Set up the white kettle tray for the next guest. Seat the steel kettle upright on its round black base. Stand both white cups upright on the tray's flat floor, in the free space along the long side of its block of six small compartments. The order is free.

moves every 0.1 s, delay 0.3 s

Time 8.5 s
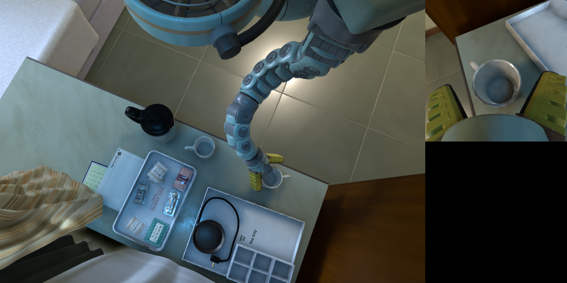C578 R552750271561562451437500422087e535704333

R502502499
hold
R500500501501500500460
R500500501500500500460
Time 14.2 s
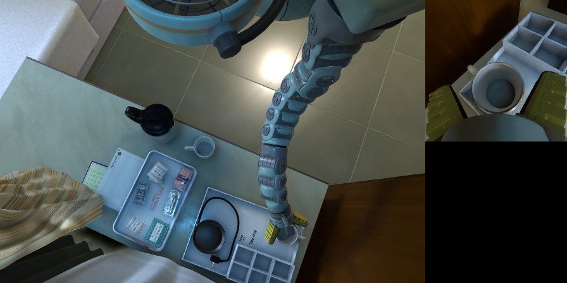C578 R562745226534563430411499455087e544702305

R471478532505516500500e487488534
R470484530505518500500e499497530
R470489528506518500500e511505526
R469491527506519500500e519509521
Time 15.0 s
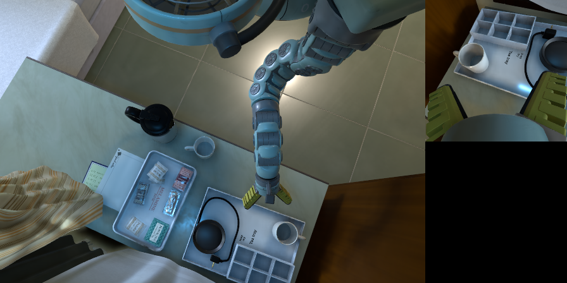C578 R540727250504571430400500495087e542698329

R469501539500520500500e537507512
R469503541498520501500e539505509
R470506544497519502500e540504505
R472508546495519503500e536502506
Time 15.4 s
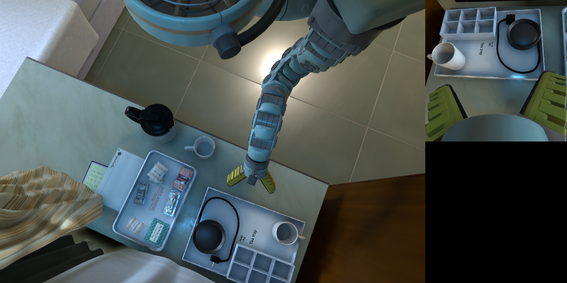C578 R527725264485573433403501522087e554700335

R473510548494519504500e528502509
R473512548494518504500e522503510
R474515546494517505500e516505510
R476518544494516505500e511506513
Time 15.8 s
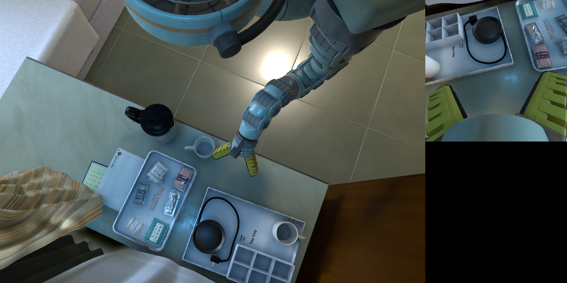C578 R515727282465568435412500548087e568702339

R482519535495513504500
R489520523497509503500
R495514510
R500507504500502500500
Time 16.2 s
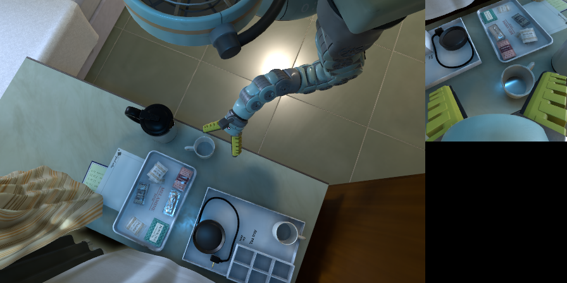C578 R504733301446559440425500567087e573704344

hold
hold
R493510495
R486520489500499500500
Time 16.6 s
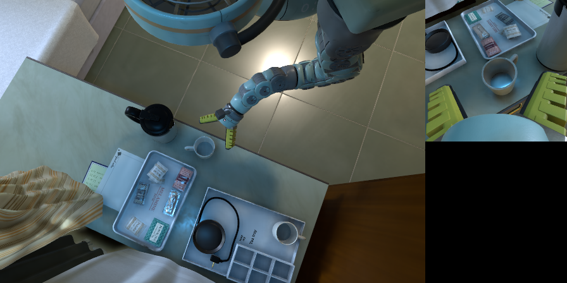C578 R502738305442557442429501571087e573705345

R481527483500498500500
R481527481
R484521483
R490514488
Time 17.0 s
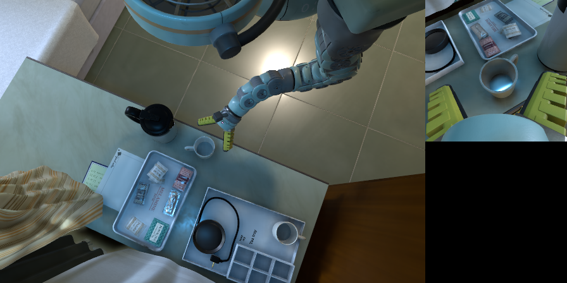C578 R498743302442557441429501570087e567708343

R495507495
hold
hold
R500500500500499500460
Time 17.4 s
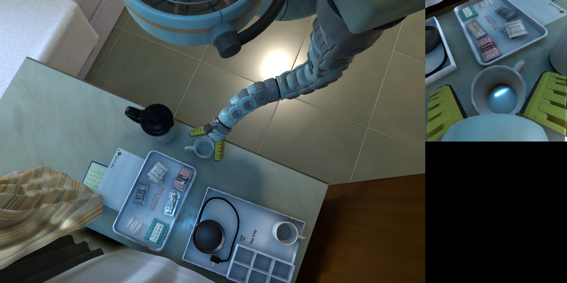C578 R492751296443557441429501570087e561711339

R500500500500499500460
R500500500500500500460
R500500500500500500460
R500500500500500500460
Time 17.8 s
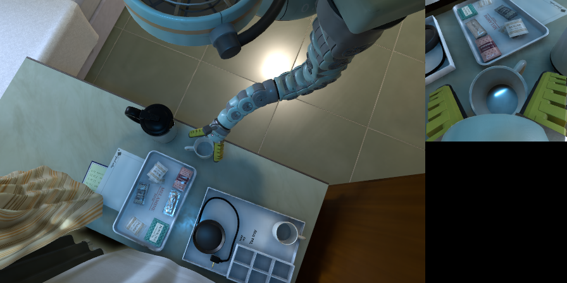C578 R492751296443557440428501569087e560711339

R500501500500500500460
R500500500500500500490
R500500500500500500490
R500498499500500500490
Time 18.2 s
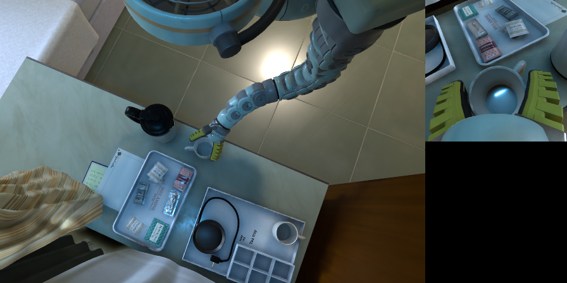C578 R492751296443557440428501569071e560711339

R500487499
R499475500
R499471500
R499474500
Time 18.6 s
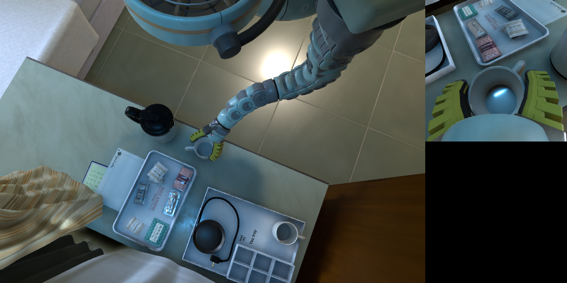C578 R492751296443557441428500569069e561710339

R499484500
hold
hold
hold
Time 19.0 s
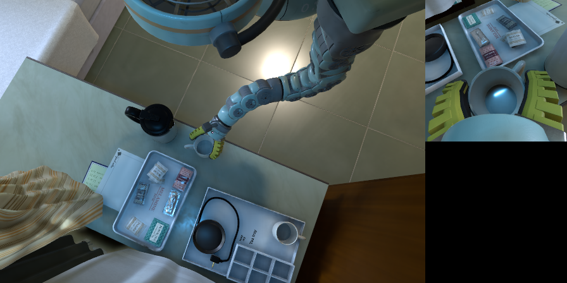C578 R492740296443557441428500570069e563708337

R508499491500496500500
R516498481500490500500e502499502
R524498470500485500500e501499501
R528498465500482500500e501500498
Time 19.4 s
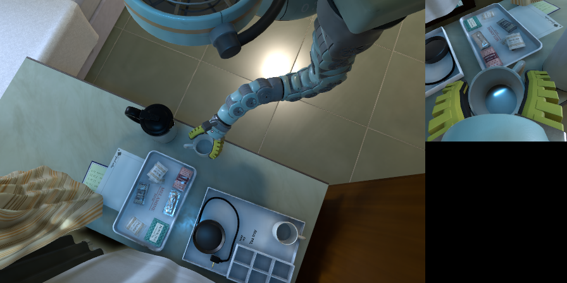C578 R492739296443557440428500569069e563708336

R531498462500481500500e500500494
R532497461500481500500e498500492
R531496461500480500500e496499490
R531497461500480500500
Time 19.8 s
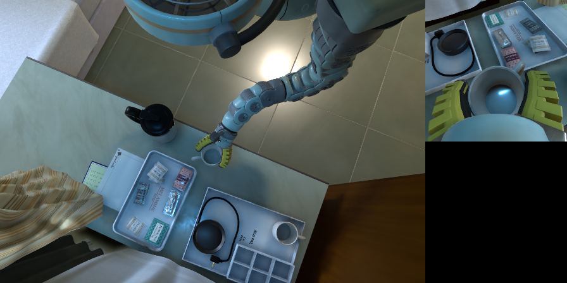C578 R503739283458557430414500552069e564707336

R530496460499480500500
R530496460499480500500
R530496460500480500500
R531496459500480500500
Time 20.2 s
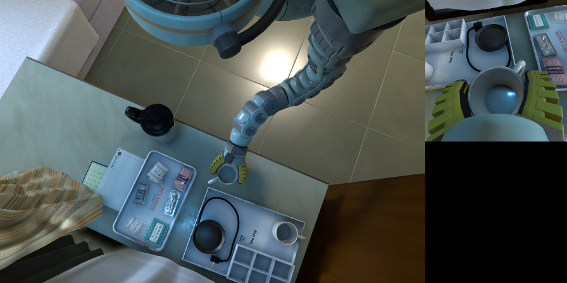C578 R516738266479557421403500526069e562707330

R529495457500480500500
R529498457500480500500
R529504457499481500500
R528511461499482500500
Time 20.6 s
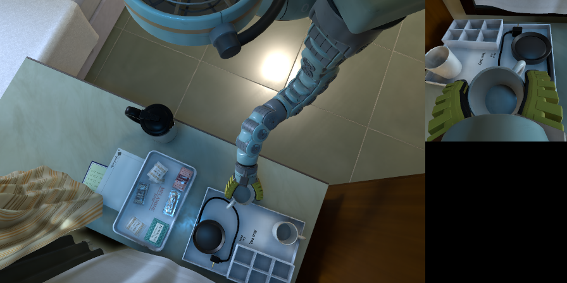C578 R529737249503557418400500497069e557706320

R519521472500487501500
R510528484500493501500
R503527495
R500519500
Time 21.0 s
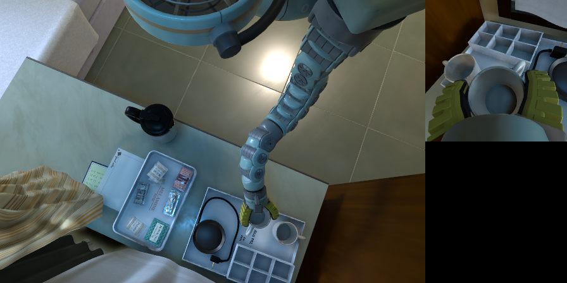C578 R541740232524556421404500470069e552705307

R498509501500500501500
R498503500
hold
hold
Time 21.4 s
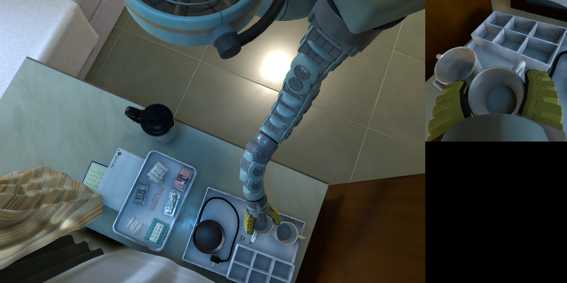C578 R544750230527557422406500467069e549707304

hold
hold
R500500500500500500513
hold
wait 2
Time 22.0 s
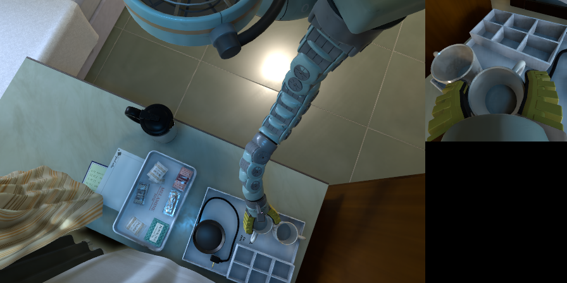C578 R543750230527557422406500466069e549707304

hold
hold
hold
hold
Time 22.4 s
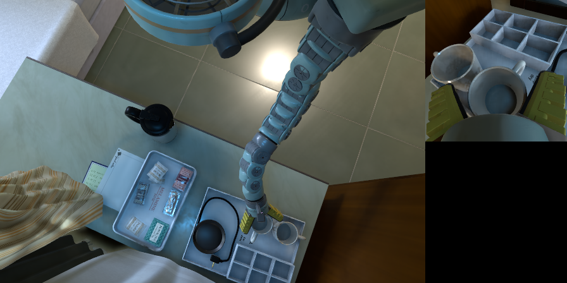C578 R543750230527557422406500466087e549707304

R497491509
R492481518
R486472526
R480467528500499499460
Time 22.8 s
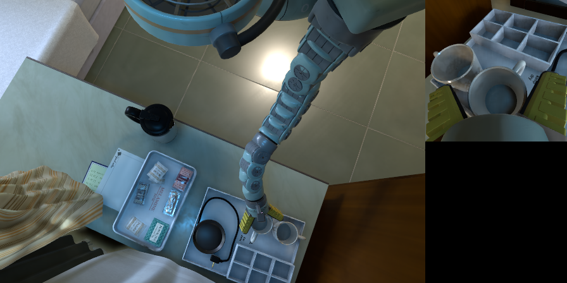C578 R543749231527557422406500466087e549707306

R470468528500499499460
R462474528500498498460e470493517
R456478527499498498460
R453481526499497498460
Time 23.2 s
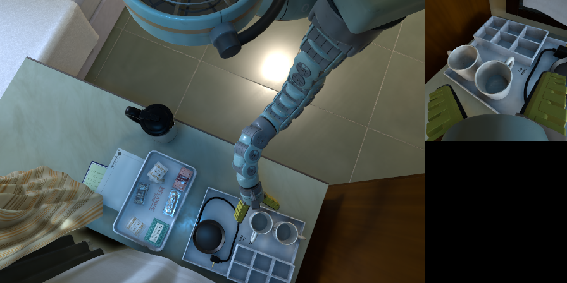C578 R534736242528557423406499466085e548705314

R453484525499497498464
R451486525499497498500
R451488525
R451488525500498499500
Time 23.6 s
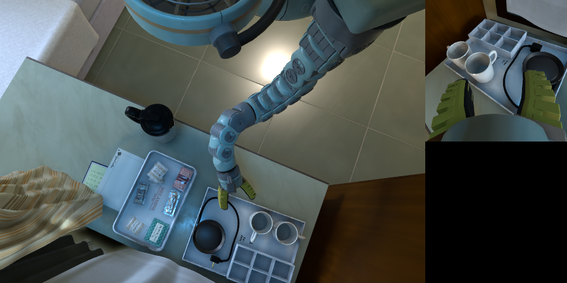C578 R515728253531556423407501463057e532701319

R452488525500499499500
R453488526499500498500
R455488529499502498500
R456487531499504498500
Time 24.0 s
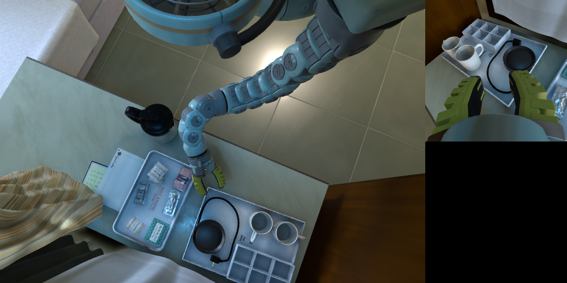C578 R495722264534554423408503461038e513694324

R458486533499506498500
R459484535498508498500
R462483537498511498500
R464483539498513498500
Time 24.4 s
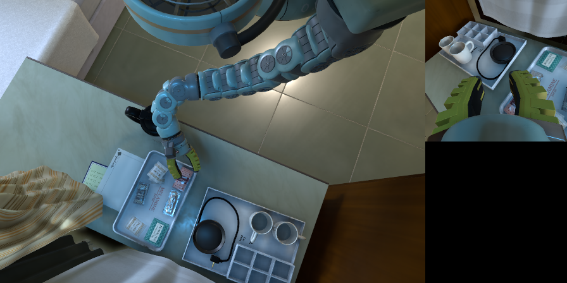C578 R476717277532552420406505466038e498683331

R468484541497515498500
R470482542496517499500
R476483542496518499500
R479483540496518499500
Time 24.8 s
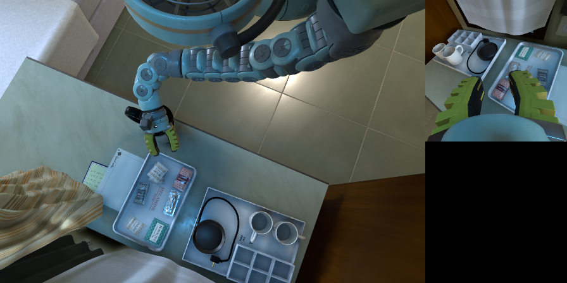C578 R461709293518547414402507483038e491674342

R482485538496518499500
R484485537496519499500e516507526
R485485537496519499500e518508525
R485485537496519500500
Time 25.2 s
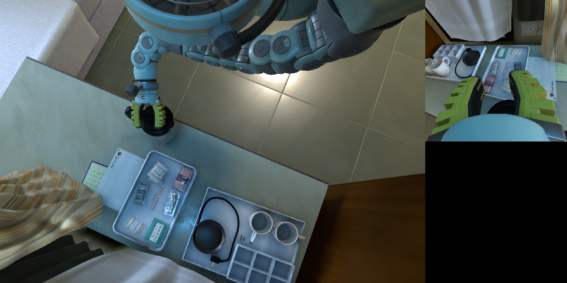C578 R451702310495542409401508509038e494673354

R485487536496519500500
R485488537496519501500
R485490537496518501500
R487493534496517501500
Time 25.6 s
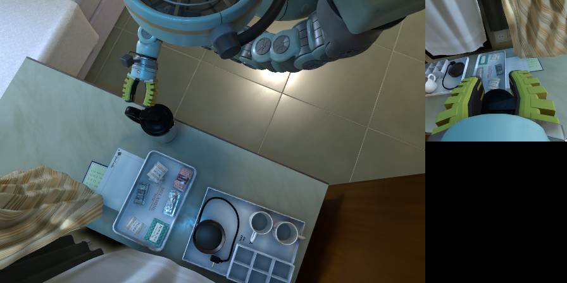C578 R445696326471537412407510535038e501676364

R490500527497514501500
R493506518498510501500
R496506508
hold
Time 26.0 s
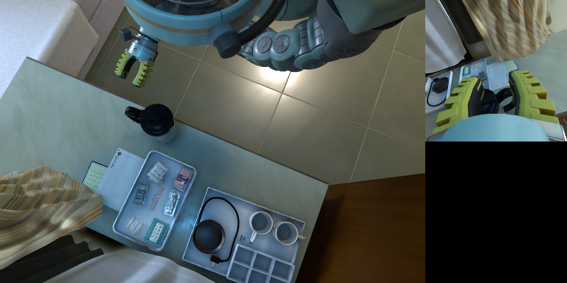C578 R440693340450532420418511556038e505676369

hold
R500501500
hold
hold
R500503500e502506501
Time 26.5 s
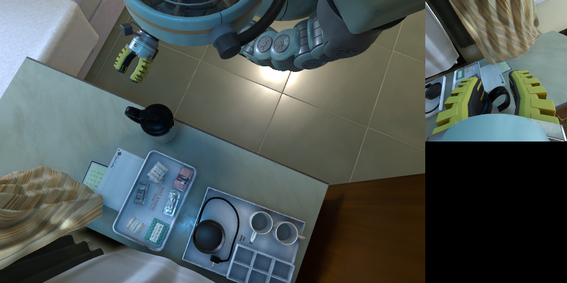C578 R439695342446531422420511559038e506677370

R500509500e502511501
R501516500e501516500
R500521500e501520500
R500524500e500521499
R500523501e500520499
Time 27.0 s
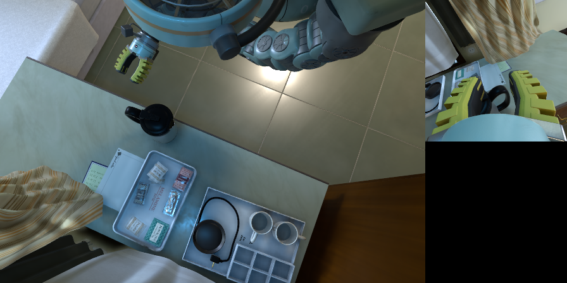C578 R439697342446531422420511559038e506681370

R500523500e500522499
R500522500e501523500
R500521500e501522500
R500521500e500521500
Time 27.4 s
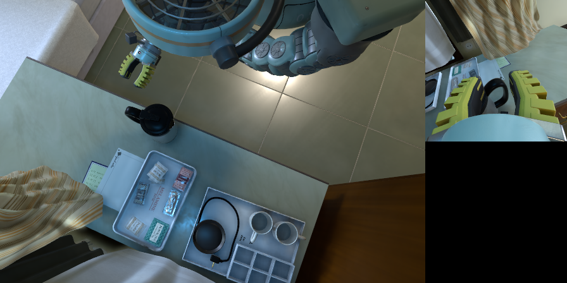C578 R439707342446531422420511559038e506690370

R500521500e500521500
R500521500e500521500
R500521500e500521500
R500520501e500521500
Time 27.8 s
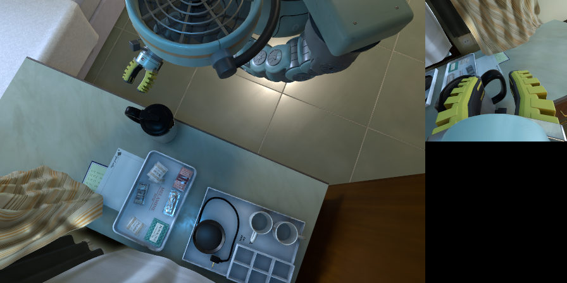C578 R439717342446531422420511559038e506699370

R500522500e500522500
R500522500e500522500
R500522500e500522500
R500519501e501521500
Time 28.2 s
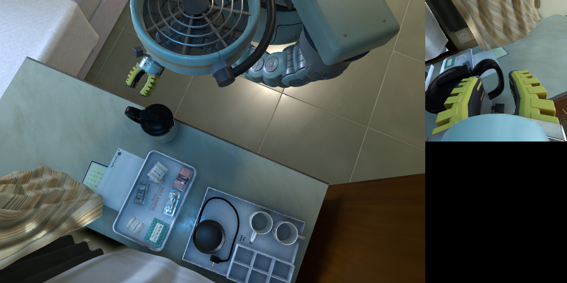C578 R439725342446531422420511559038e506708370

R500515500e501520501
R500509499e501513500
hold
R499501500
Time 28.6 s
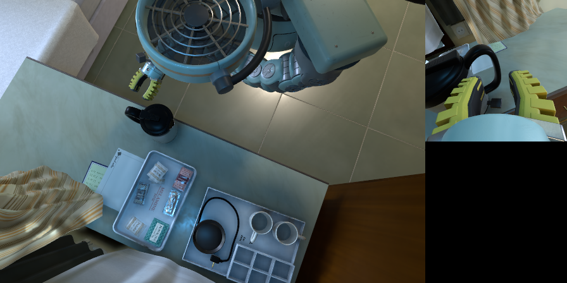C578 R439734342446531422420511559038e506717370

hold
hold
hold
R495503492499501501500
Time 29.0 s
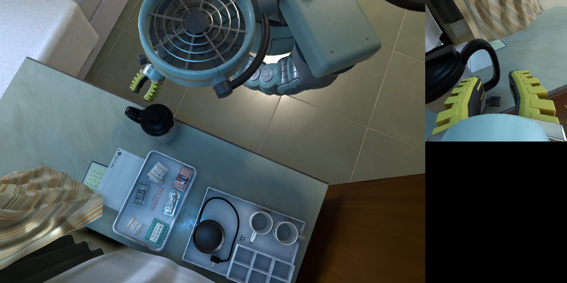C578 R439736342446531422420511559038e506718370

R490506484
R484509476498501502500
R481510474498501502500
R482510474498501501500
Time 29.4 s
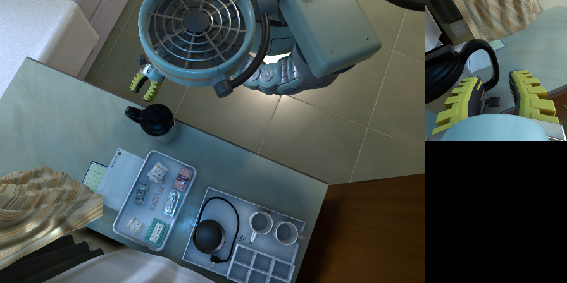C578 R437736340446530422420511560038e504719368

R484507478
R488507484
R492504489
R496502495
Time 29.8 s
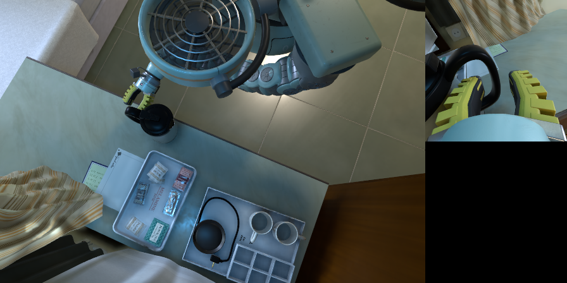C578 R430740330444526421421511560038e498718360

hold
hold
R500500500500500501472
hold
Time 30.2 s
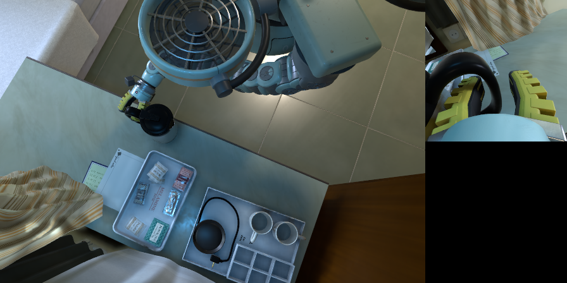C578 R427742325444527422421511560038e495717358

R500500500500500500500
hold
hold
hold
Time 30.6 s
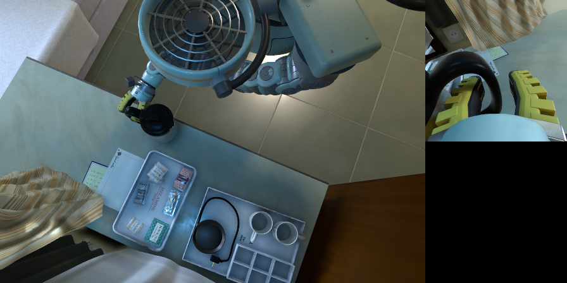C578 R427742325444526422421511560038e496717358

hold
hold
hold
hold
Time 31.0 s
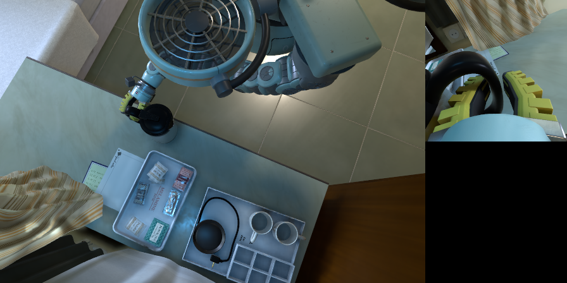C578 R427742325444527421421511560014e496718358

R499500501500500500497
R501500505498500497500
R503500510496501495500
R505500513495501494500
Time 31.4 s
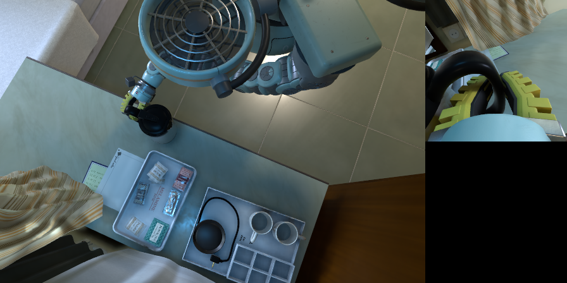C578 R427742325444526421421511560013e495717358

R507500512495500493500
R508500511495500493500
R508500510495500493500e502497509
R508500509495500493500
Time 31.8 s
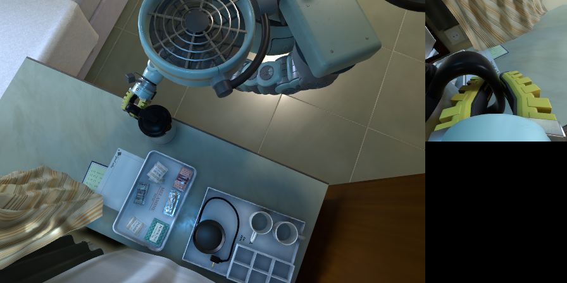C578 R429742329445526420422519560013e495715361

R507499508495500494507
R505499504497500497506
hold
hold
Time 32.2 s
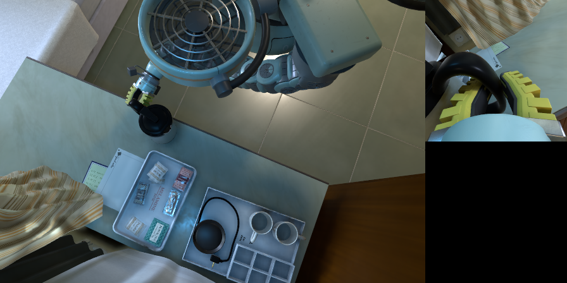C578 R432742334448526419425530558015e496714364

R500499499499500499490
R500499500
R500498500499500500494
R499491500499500500495
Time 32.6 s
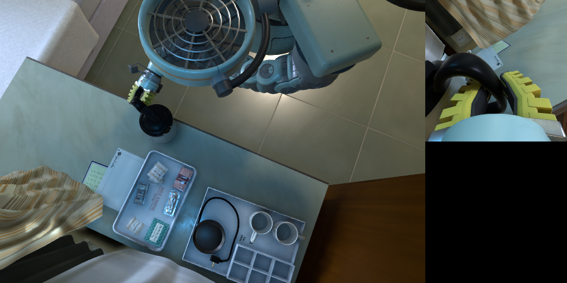C578 R433742334448526418425532558015e496714364

R499481500
R499472499
R499468499e503489497
R499472499e503491499
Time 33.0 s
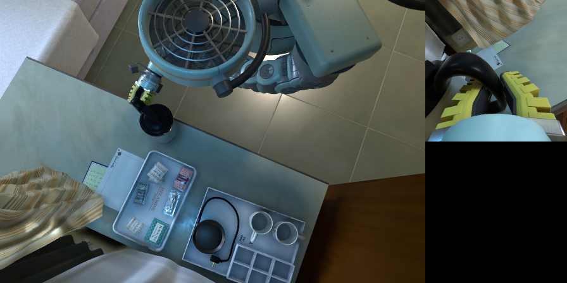C578 R433740335448526419425531558013e497713364

R499479500e500491500
R500488500
hold
R500499499
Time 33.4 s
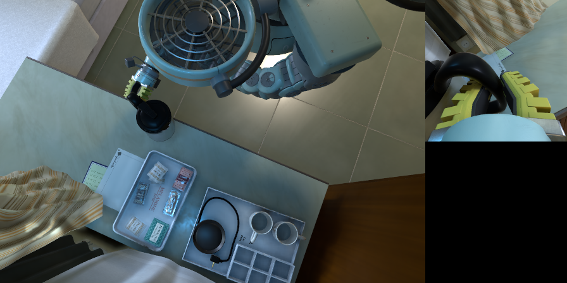C578 R433729334448526419425531558013e498709363

hold
R499499500498500497500
hold
R501498495497499498500
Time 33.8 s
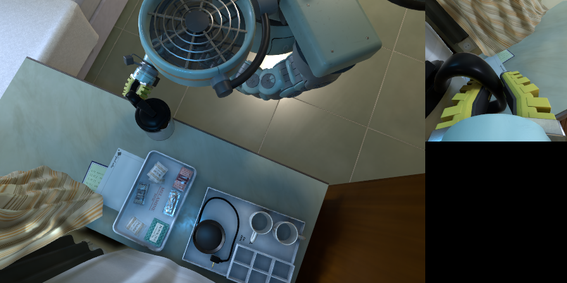C578 R433727335448526419425531558013e498709363

R505498485497497498500
R508499474498496498500
R510499466499495498500e509511487
R512498460498493498500
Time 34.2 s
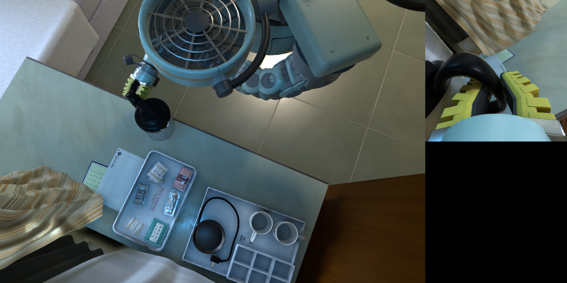C578 R433727333449525418424532557013e499709362

R514498456498492498500
R514497454498493498500
R515497452498493498500
R516498453498492498500
